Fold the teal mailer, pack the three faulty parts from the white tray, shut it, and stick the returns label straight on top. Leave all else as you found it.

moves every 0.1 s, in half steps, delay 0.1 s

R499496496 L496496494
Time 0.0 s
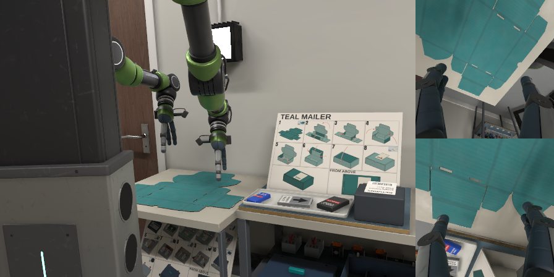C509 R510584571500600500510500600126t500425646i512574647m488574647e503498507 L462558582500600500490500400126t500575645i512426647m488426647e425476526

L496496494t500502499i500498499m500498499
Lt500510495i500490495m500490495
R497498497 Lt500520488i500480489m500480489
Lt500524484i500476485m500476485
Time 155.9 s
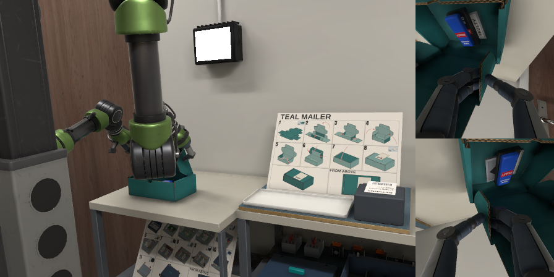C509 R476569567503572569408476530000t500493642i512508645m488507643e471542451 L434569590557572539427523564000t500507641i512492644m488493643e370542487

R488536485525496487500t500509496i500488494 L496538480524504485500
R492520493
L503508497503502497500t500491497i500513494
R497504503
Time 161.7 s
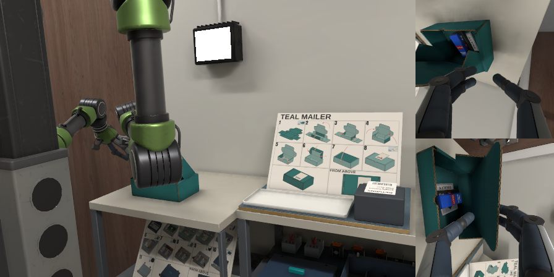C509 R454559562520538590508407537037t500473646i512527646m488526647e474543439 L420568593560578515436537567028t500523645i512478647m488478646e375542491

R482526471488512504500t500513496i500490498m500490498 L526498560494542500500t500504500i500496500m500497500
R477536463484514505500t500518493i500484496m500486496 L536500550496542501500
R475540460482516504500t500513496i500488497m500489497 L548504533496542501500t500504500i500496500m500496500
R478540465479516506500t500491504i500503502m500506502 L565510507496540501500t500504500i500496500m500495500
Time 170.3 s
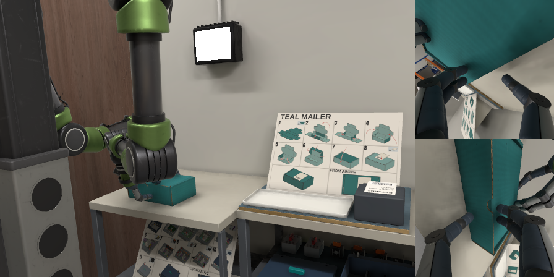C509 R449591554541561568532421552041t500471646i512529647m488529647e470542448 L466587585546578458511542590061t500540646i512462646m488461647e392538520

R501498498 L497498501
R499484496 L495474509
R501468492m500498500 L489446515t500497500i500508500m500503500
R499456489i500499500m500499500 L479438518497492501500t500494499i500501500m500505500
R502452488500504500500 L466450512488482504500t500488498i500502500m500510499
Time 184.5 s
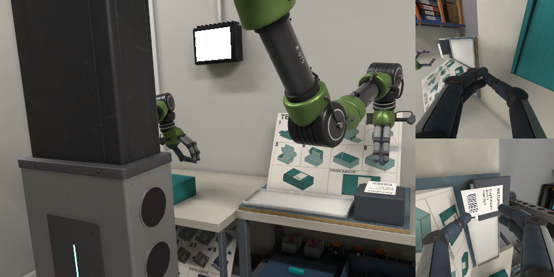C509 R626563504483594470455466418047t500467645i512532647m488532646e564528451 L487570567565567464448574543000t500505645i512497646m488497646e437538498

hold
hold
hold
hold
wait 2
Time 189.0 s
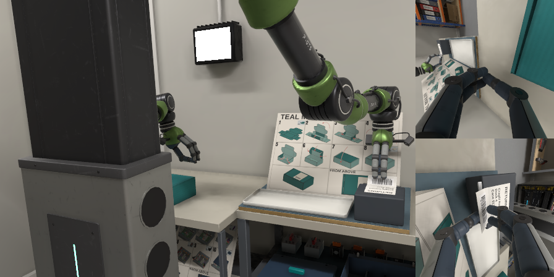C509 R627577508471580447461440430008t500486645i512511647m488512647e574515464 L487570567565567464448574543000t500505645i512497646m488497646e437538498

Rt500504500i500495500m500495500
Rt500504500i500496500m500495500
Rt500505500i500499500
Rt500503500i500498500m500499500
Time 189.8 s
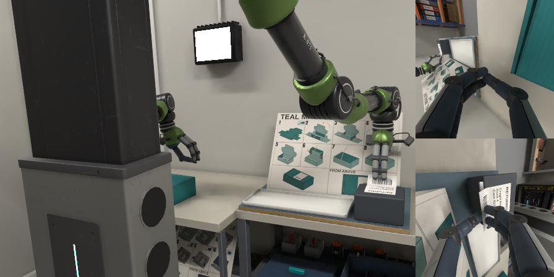C509 R627577508471580447461440430000t500491646i512506647m488506647e574515465 L487570567565567464448574543000t500505645i512497646m488497646e437538498

hold
hold
hold
Ri500493497
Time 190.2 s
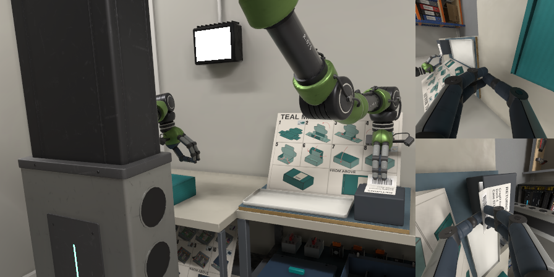C509 R627577508471580447461440430000t500491645i512506647m488506646e574515465 L487570567565567464448574543000t500505645i512497646m488497646e437538498

R498498499
hold
hold
hold
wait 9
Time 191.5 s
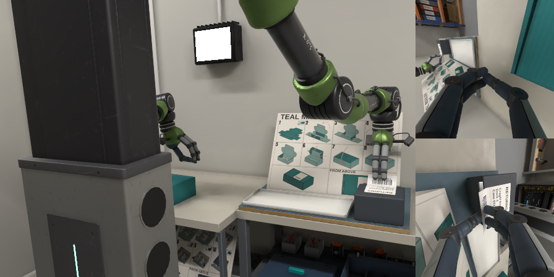C509 R627577508471580447461440430000t500491645i512506647m488506646e574515465 L487570567565567464448574543000t500505645i512497646m488497646e437538498

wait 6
R497486497
R497472497
R496460494
R492456491497500501500i500492496m500496498
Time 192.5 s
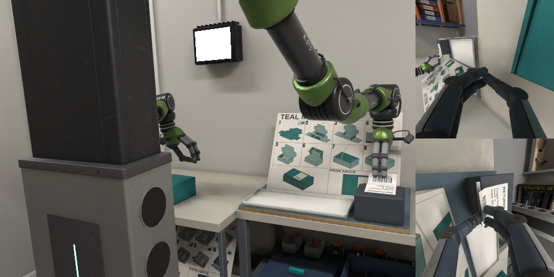C509 R626574508471580447461440430000t500492644i512506647m488504646e574515464 L487570567565567464448574543000t500505645i512497646m488497646e437538498

R491452484495500503500
R488448479492500504500t500502499i500496498m500498499
R487442475t500502500
R484438472495500503500m500497499
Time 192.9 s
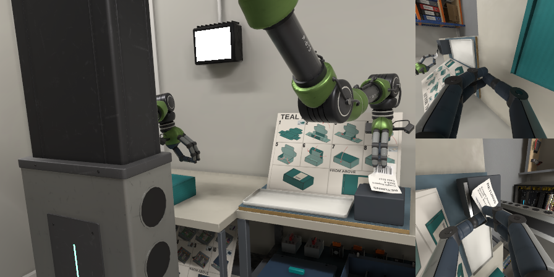C509 R625566505470578445462438432000t500493644i512503646m488505646e573516464 L487570567565567464448574543000t500505645i512497646m488497646e437538498

R482430471495500503500t500503499
R482424473496500501500m500496499
R486426480504502489500t500505498i500496498m500495498
R490436486511502479500i500495498
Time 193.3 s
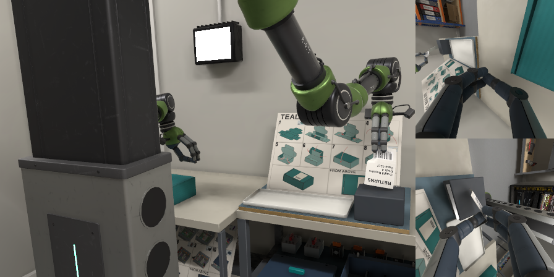C509 R622553501470577444462436433000t500493644i512503646m488505646e572518462 L487570567565567464448574543000t500505645i512497646m488497646e437538498

R492458491511502480500m500495498
Rt500505498
Rt500504498i500496498m500496498
Rt500503499i500497499m500497499
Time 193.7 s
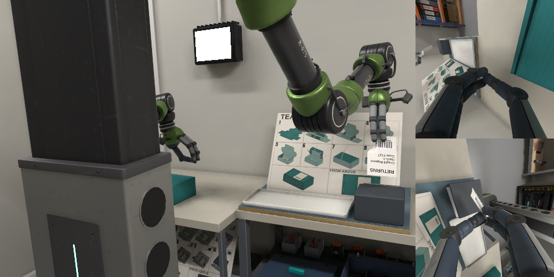C509 R621546499478583449455444430000t500493644i512503646m488504646e568522459 L487570567565567464448574543000t500505645i512497646m488497646e437538498

hold
hold
hold
hold
hold
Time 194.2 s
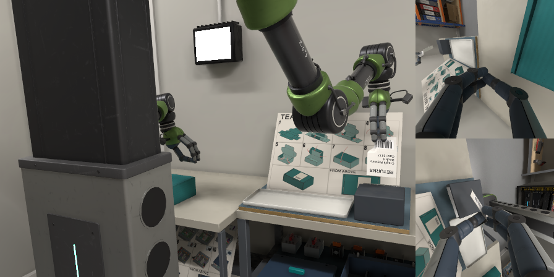C509 R622547500477583448455444430000t500493644i512503646m488504646e568522459 L487570567565567464448574543000t500505645i512497646m488497646e437538498

hold
hold
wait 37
Ri500498499m500496498
hold
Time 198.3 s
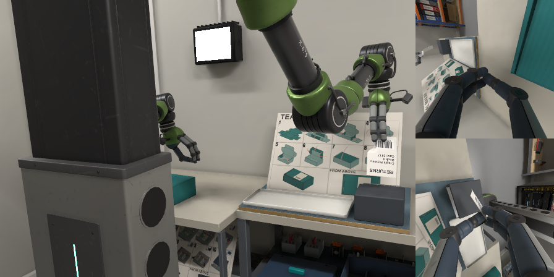C509 R622547500477583448455444430000t500493644i512503646m488504646e568522459 L487570567565567464448574543000t500505645i512497646m488497646e437538498

hold
hold
hold
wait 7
R484498509499486496500
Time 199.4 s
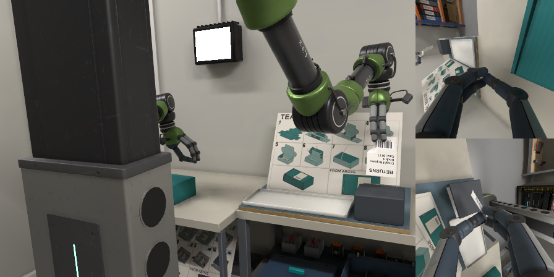C509 R622547500477583448455444430000t500493644i512504646m488504646e568522459 L487570567565567464448574543000t500505645i512497646m488497646e437538498

R468500521500472494500
R454500529498460493500
R452500530498458493500
R454500531498458493500
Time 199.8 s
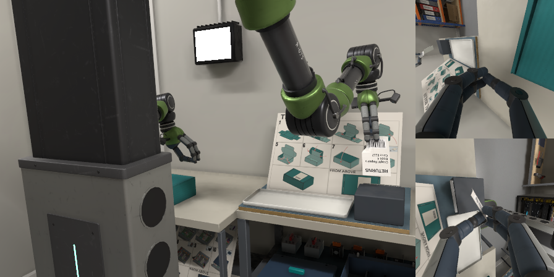C509 R617547503489583445466445424000t500493644i512504646m488504646e564524460 L487570567565567464448574543000t500505645i512497646m488497646e437538498

R454502531498458493500
R454502529496458492500
R454500529496460494500
R454502529496460494500
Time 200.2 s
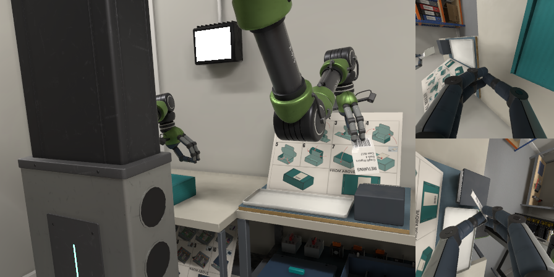C509 R609547509508582443484445418000t500493644i512504646m488504646e557526461 L487570567565567464448574543000t500505645i512497646m488497646e437538498

R452502528496458494500
R449502525494458492500
R449502521494458492500
R447502518496458492500
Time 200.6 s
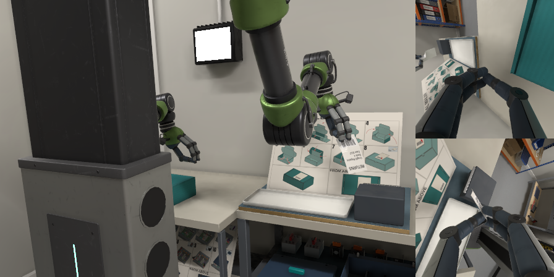C509 R601548514527579445503442419000t500493644i512504646m488504646e550529461 L487570567565567464448574543000t500505645i512497646m488497646e437538498

R444504517496458492500
R441504514498458493500
R437504511496458492500
R436504508498458493500
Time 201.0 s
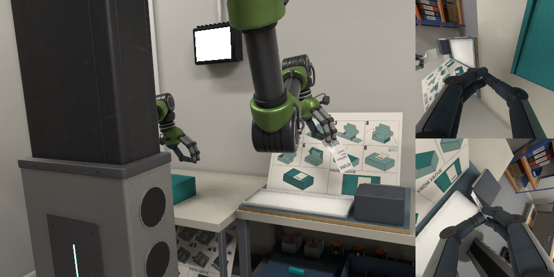C509 R591548518544576453522440423000t500493644i512504646m488504646e543532459 L487570567565567464448574543000t500505645i512497646m488497646e437538498

R434504507496456492500
R435506506497456495500
R435506506496456494500
R434506507496458494500
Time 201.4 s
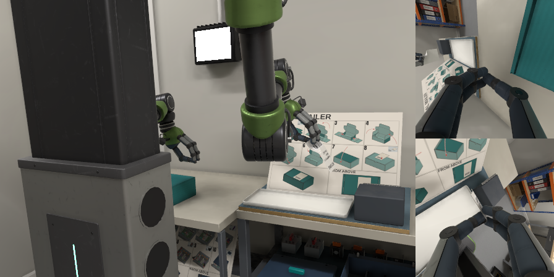C509 R580549520559573466539437433000t500493644i512504646m488504646e535536453 L487570567565567464448574543000t500505645i512497646m488497646e437538498

R436506508496458494500
R437504511495458496500
R439506513495458496500
R440506516494458498500
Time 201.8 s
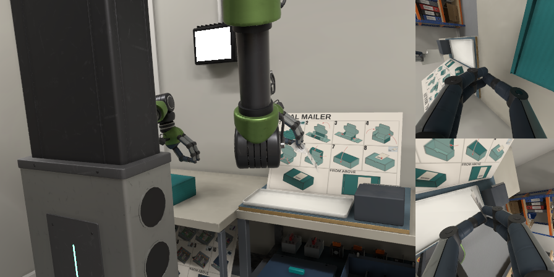C509 R568550523569570481553434448000t500493644i512504646m488504646e530538447 L487570567565567464448574543000t500505645i512497646m488497646e437538498

R441506518496458499500
R442506521496458499500
R442506523494458498500
R444506523494458498500
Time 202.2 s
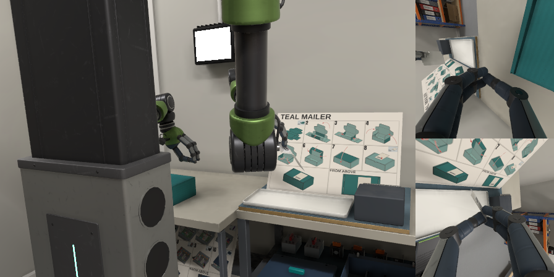C509 R558552527573569498564431465000t500493644i512504646m488504646e527539444 L487570567565567464448574543000t500505645i512497646m488497646e437538498

R444506523494458498500
R446508524494458498500
R444508523494458498500
R446508524496458501500
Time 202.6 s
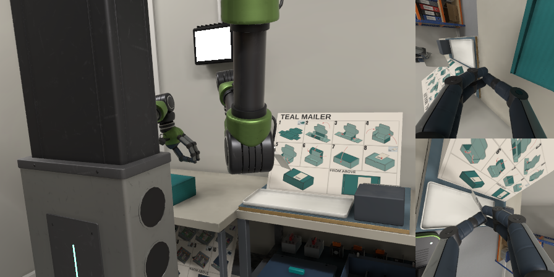C509 R547553532572568514569429486000t500493644i512504646m488504646e525539443 L486570567565567464448574543000t500505645i512497646m488497646e437538498

R444508523495458503500
R444510523497456503500
R444512523499456504500
R444512521503458503500
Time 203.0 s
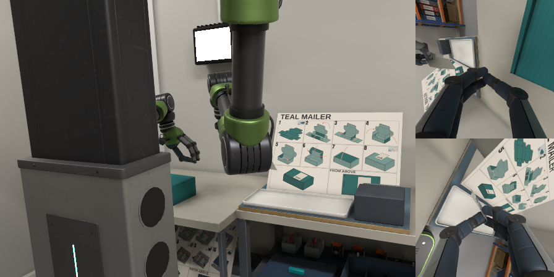C509 R537555537565569531571430507000t500493644i512504646m488504646e523539443 L486570567565567464448574543000t500505645i512497646m488497646e437538498

R444512521507458504500
R444512521509458503500
R444514521509456503500
R446512524508456503500
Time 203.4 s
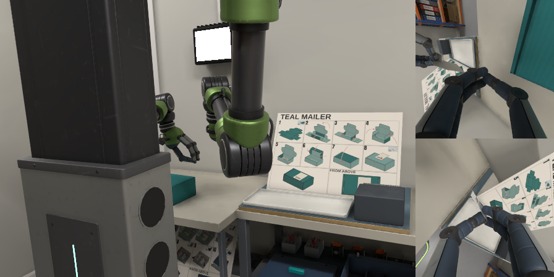C509 R526557542553568550568430523000t500493644i512504646m488504646e522540440 L486570567565567464448574543000t500505645i512497646m488497646e437538498

R449512521508460503500
R464508513506472502500
R484504505
hold
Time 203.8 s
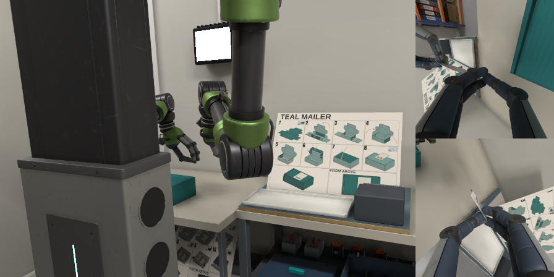C509 R518559546540567563562430534000t500493644i512504646m488504646e522540438 L486570567565567464448574543000t500505645i512497646m488497646e437538499

hold
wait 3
R503498497
hold
hold
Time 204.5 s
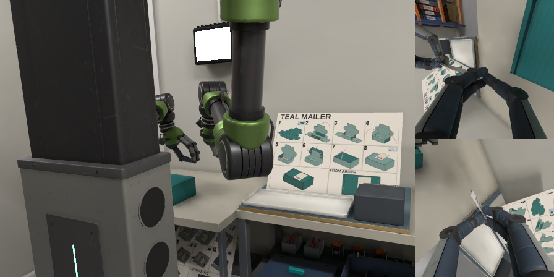C509 R518559546540567563562430535000t500493644i512504646m488504646e522540438 L486570567565567464448574543000t500505645i512497646m488497646e437538499

hold
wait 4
B500502500
B498508499
B496518497
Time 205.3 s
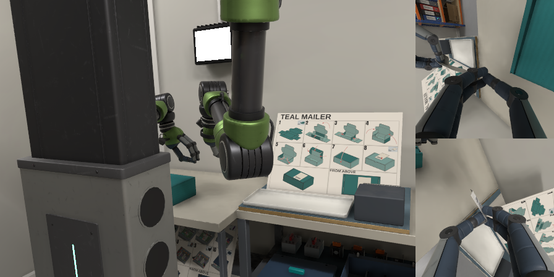C509 R518559546539567563562430535000t500493644i512504646m488504646e522540438 L486570567565567464448574543000t500505645i512497646m488497646e437538499

B494529494
B492539493
B491547492
B490554491
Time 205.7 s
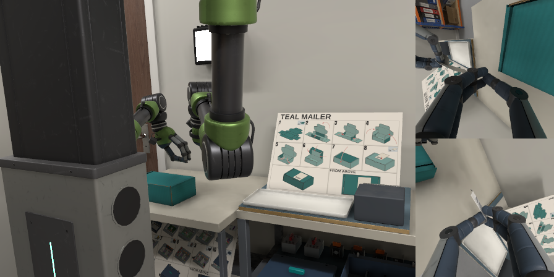C509 R507559549540567563563430534000t500493644i512504646m488504646e511540440 L476570571564567463448574544000t500505645i512497646m488497646e427538502

B489558489
B488560489
B488561489
B488560489
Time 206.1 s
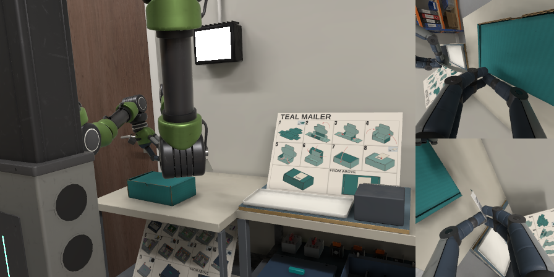C509 R486559557543567561564430532000t500493644i512504646m488504646e488540447 L455570579563567460450574545000t500505645i512497646m488497646e405538511

B489557490
B490553491
B491547492
B492539493
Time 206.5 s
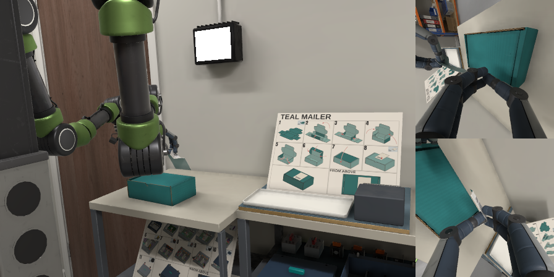C509 R465559564545566560565430530000t500493644i512504646m488504646e464540454 L436570587562567459452574546000t500505645i512497646m488497646e383538521

B494530494
B496520496
B498510498
hold
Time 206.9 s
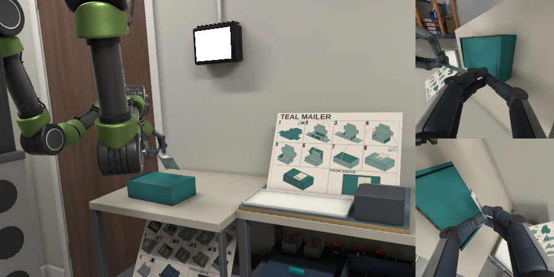C509 R456559567546566559565430529000t500493644i512504646m488504646e451541458 L427570591561567458452574547000t500505645i512497646m488497646e372538527

hold
hold
hold
hold
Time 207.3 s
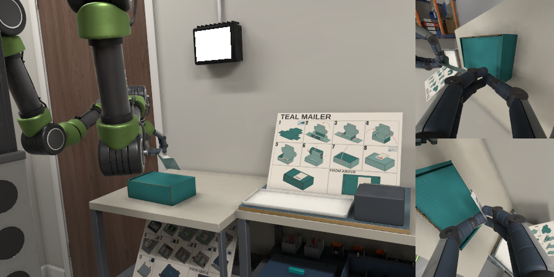C509 R457559567545567559565430529000t500493644i512504646m488504646e451541458 L428570590561567458452574547000t500505645i512497646m488497646e371538527

hold
hold
hold
hold
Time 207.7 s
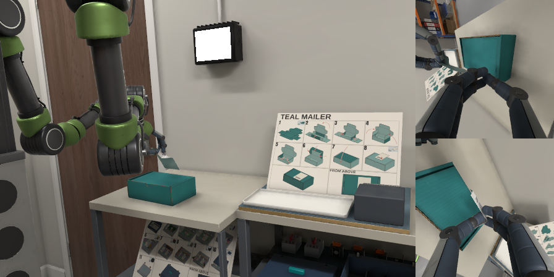C509 R456559567545567559565430529000t500493644i512504646m488504646e451540459 L427570591561567458452574547000t500505645i512497646m488497646e371538527

hold
hold
hold
hold
hold
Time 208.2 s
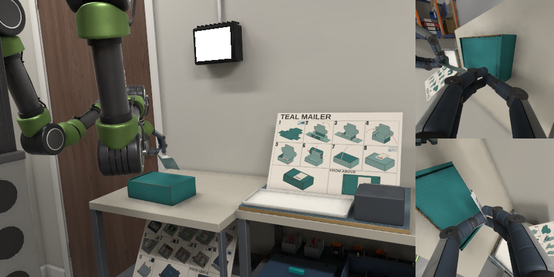C509 R457559567545567559565430529000t500493644i512504646m488504646e451540459 L427570591561567458452574547000t500505645i512497646m488497646e371538527

hold
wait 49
R502506494503498499500 L527502503500496500500
R505512491506496496500 L552508509500494500500
R506516487508494494500 L570510513500492500500
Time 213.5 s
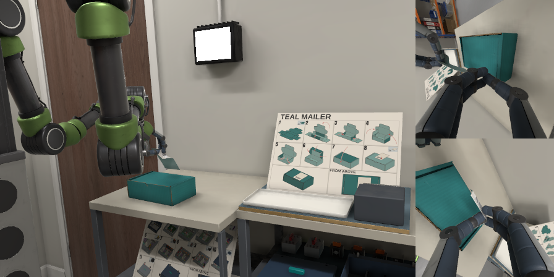C509 R457560567545566560565429529000t500493644i512504646m488504646e451541458 L430570591562567458452574547000t500505645i512497646m488497646e372538527

R506518487510494495500 L571512513500490500500
R506516489509494497500 L571512513500490500500
R506516489509494497500 L568512512501490498500
R503510492 L546506507
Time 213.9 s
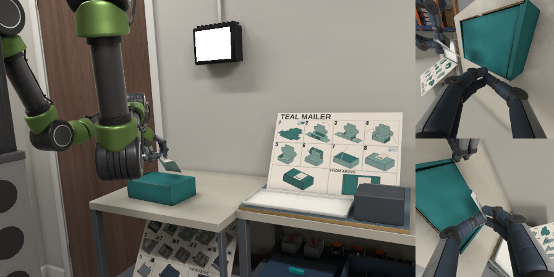C509 R458563565545561565562426527000t500493644i512504646m488504646e451542452 L443573594564567461449574544000t500505645i512497646m488497646e376536531

L522502503
hold
R499498497
L499498497
